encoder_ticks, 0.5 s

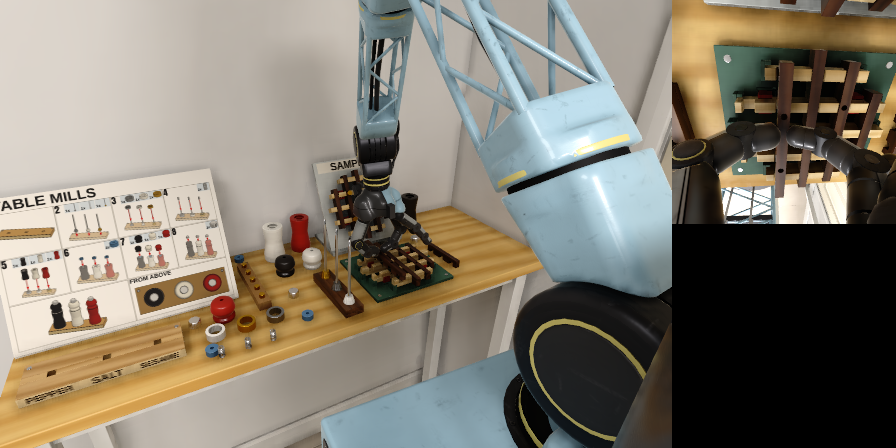R joints -8 37 -18 112 11 32 70, 662 -100 55, 0 -9 -100, 6 -99 9, 4, tips 0 -16 158, 30 121 160, 0 12 161, -30 118 162. Torso joints 524. Base. Camera -73 313 547, 83 -34 -44, -38 -93 -1
1962,2466,1839,3326,2168,2415,2850,4,0,-16,158,30,121,160,0,12,161,-30,118,162,524,0,0,2048

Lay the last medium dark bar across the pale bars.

1964,2477,1843,3327,2173,2403,2848,0,0,-6,152,30,121,160,0,-4,151,-30,119,161,524,0,0,2048
